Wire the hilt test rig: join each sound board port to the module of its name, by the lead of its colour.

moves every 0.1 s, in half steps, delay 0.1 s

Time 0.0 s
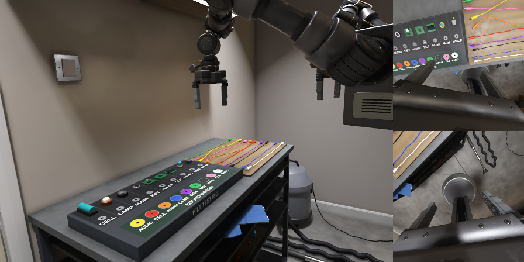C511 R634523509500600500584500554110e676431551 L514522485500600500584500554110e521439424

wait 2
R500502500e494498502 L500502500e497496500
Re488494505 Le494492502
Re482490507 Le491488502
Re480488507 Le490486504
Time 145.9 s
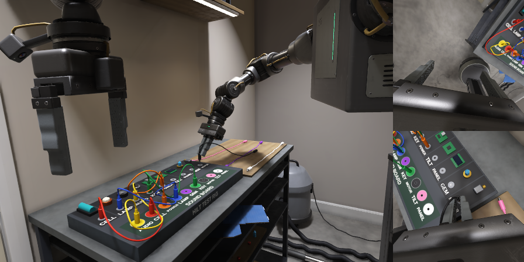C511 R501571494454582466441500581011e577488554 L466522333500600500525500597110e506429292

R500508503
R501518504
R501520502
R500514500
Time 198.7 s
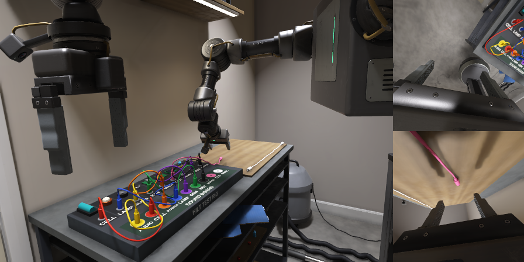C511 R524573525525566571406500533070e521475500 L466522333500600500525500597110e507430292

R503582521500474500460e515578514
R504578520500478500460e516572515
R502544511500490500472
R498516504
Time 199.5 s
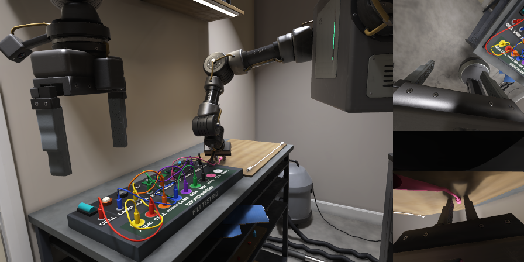C511 R524586528516565574402501521025e523488501 L466523333500600500525500597110e506430292

hold
hold
hold
hold
hold
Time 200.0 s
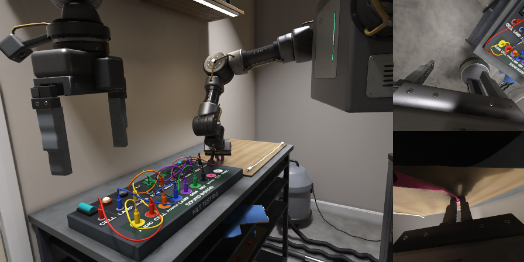C511 R524586528516566574402500521011e523488502 L466523333500600500525500597110e506430292

R500486500
R500468497
R499446496490506504500
R498434489478512506500
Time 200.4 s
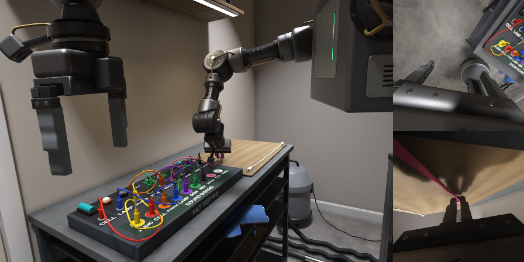C511 R524581527516568572402500522011e523482504 L466523333500600500525500597110e506430292

R494422478465518509500
R494422466457520511500
R491428450452522515500
R488438437453522517500
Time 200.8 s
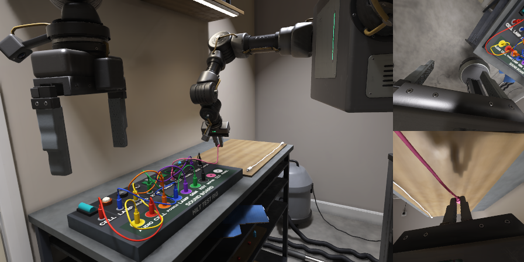C511 R523566521518585549406500534010e532463520 L466522333500600500525500597110e506430292

R484448424453524519500e554442556
R480462416455524521500
R480472409456524522500
R480482409457522524500
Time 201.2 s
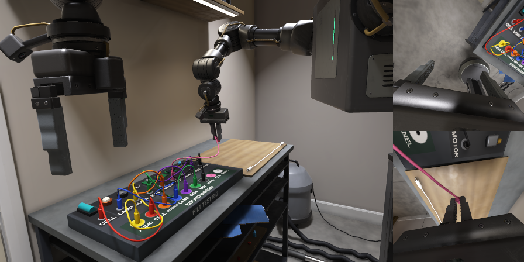C511 R519557505510598518413500549010e542454531 L466523333500600500525500597110e506430292

R480490406457522527500
R478496405455524528500
R480502404458524528500e534534536
R479508402459524533500e528544529
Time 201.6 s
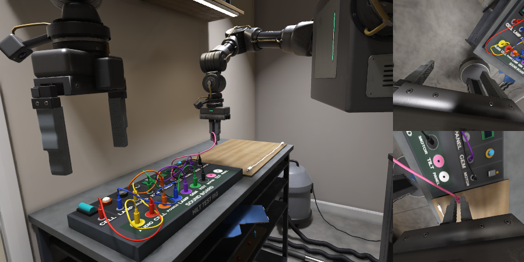C511 R515556486492599490422500562010e550459539 L466522333500600500525500597110e506430292

R477520403461522534500
R480530409462522536500
R483546425465522536500
R487556442465524536500
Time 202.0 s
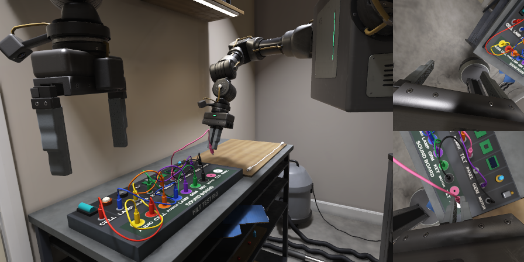C511 R511561468466589469432500573010e554474543 L466523333500600500525500597110e506429292

R492556467469520532500
R500546487478516527500
R502530499489510518500
R501518502
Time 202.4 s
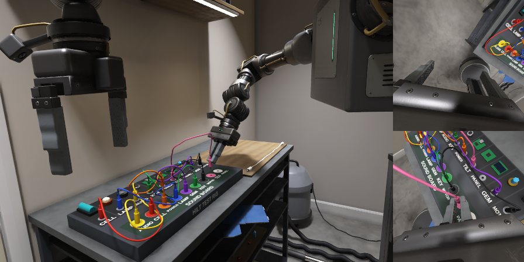C511 R510570464448576461440500580011e566493548 L466522333500600500525500597110e506429292

hold
hold
hold
hold
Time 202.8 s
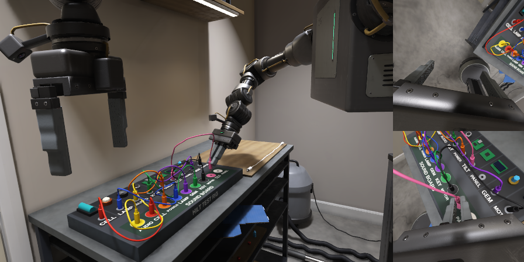C511 R509571464447575461441500581011e567494548 L466523333500600500525500597110e506429292

hold
hold
R502512499
R502520499e496508495
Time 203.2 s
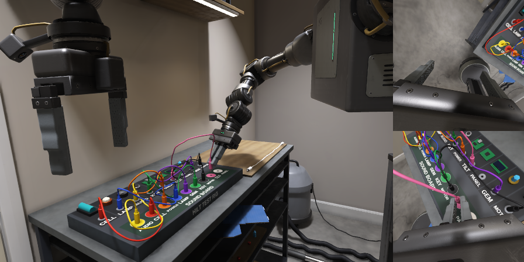C511 R510572464447575461441500581011e567494548 L466522333500600500525500597110e506429292

R501520502e496508495
R500514500e497506497
R501514502e502508499
R500514500e502512496
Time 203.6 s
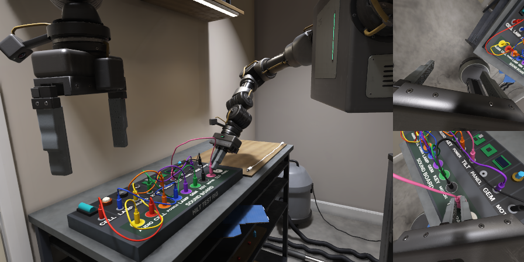C511 R510575464447575461441500581011e567496547 L466522333500600500525500597110e506429292

R501516502
R500518500
hold
hold
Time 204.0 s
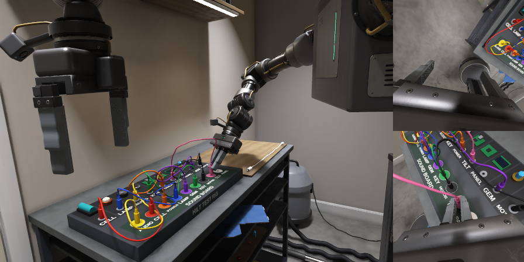C511 R510575464446574460441500581011e568497547 L466522333500600500525500597110e506430292

R500512500
R500506500
R503504503
R505504503
R506504500
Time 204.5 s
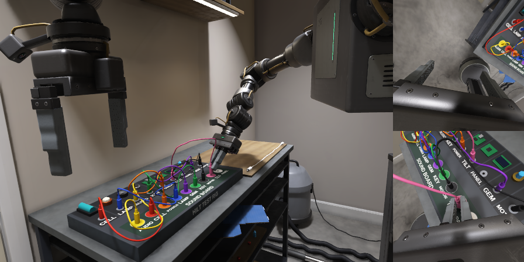C511 R510575464447575460441500580011e568496547 L466523333500600500525500597110e506430292

R504504499
R502504496
R499504493500500497500
R496504495
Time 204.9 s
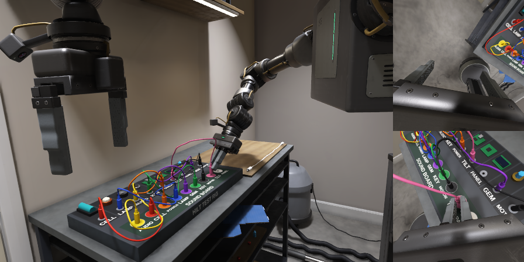C511 R510575464446575462441500581011e567496547 L466522333500600500525500597110e506430292

R495504497
R494506500
R494506502
R497506505
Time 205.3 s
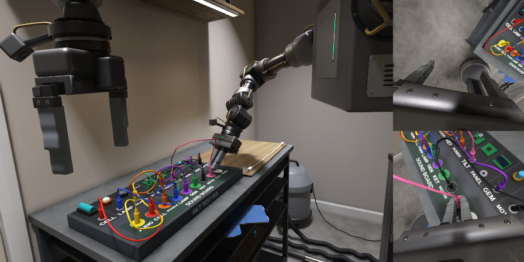C511 R510575464447575461441500581011e567496547 L466522333500600500525500597110e506430292

R500506506
R504506505
R505506503
R504508502
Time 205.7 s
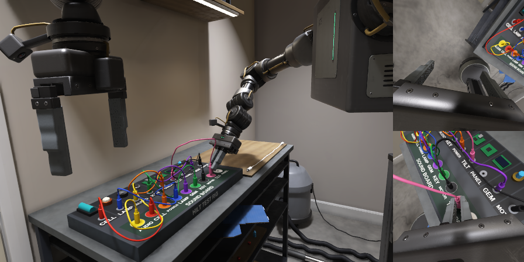C511 R510575464446575461441500581011e568497547 L466523333500600500525500597110e506430292

R502508499
L500500503
hold
L500500500
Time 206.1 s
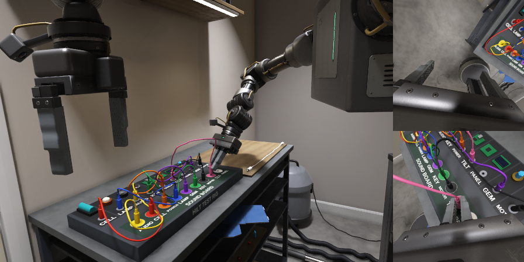C511 R510575464446575461441500581011e567497547 L466522333500600500525500597110e506430292

hold
hold
R502504499
R502502499
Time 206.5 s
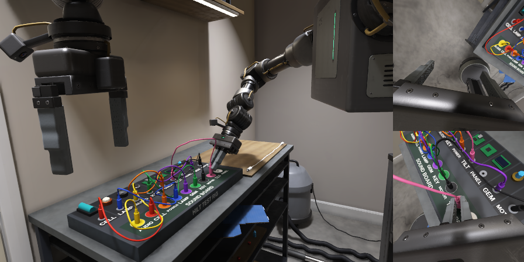C511 R510575464446575461441500581011e567497547 L466522333500600500525500597110e506429292

hold
R502506499
R502512499 L500500500
R502516499
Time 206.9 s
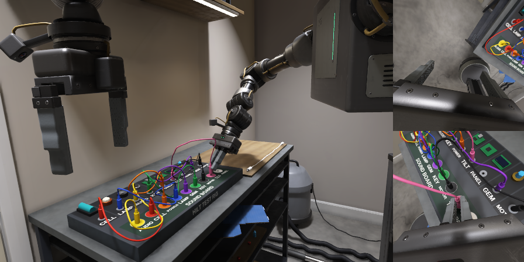C511 R510575464446575461441500581011e567497547 L466522333500600500525500597110e506429292

hold
hold
hold
hold
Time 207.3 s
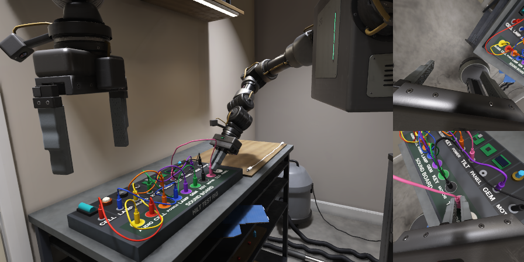C511 R510576464446575461441500581011e568497547 L466522333500600500525500597110e506430292

hold
R502528499
R503542500
R503546500
R505546503
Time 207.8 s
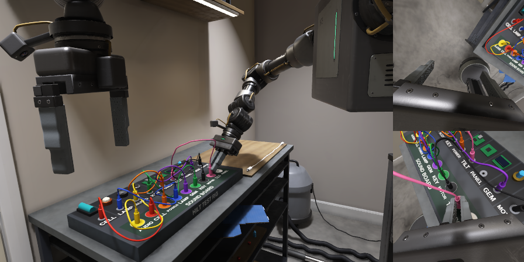C511 R509577464444573460441499581011e569499547 L467522333500600500525500597110e506429292

R505542503
hold
hold
hold
R503520500
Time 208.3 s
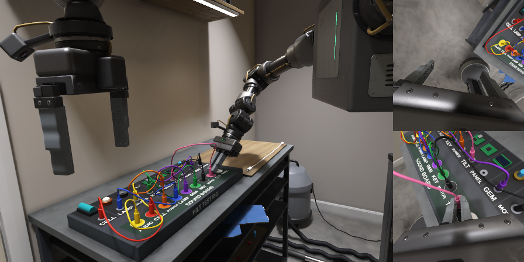C511 R510577464444572460441500581011e570500547 L467522333500600500525500597110e506430292

R502502499e474480494
R502494499
R502490499
hold
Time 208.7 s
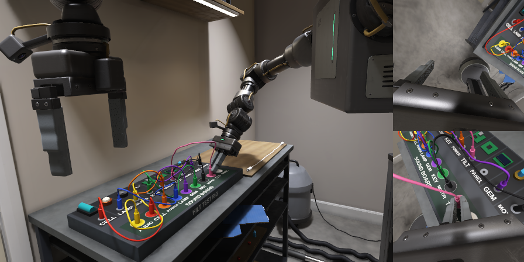C511 R509577464447576461441500581011e566497547 L465523333500600500525500597110e506430292

hold
hold
R502490499
hold
